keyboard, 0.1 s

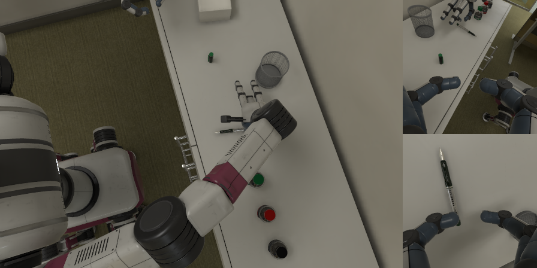R 132 865 210, -12 96 25, -5 -26 97, 28, tips 0 -24 129, 23 103 129, 0 22 131, -23 103 129. L -122 726 473, 50 51 -70, -75 -13 -64, 24, tips 0 22 129, 23 -103 129, 0 -20 131, -23 -103 129. Camera 918, 0 98 19, 100 0 0

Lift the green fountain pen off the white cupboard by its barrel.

R> d3 r2 s4 k3 q1 l2
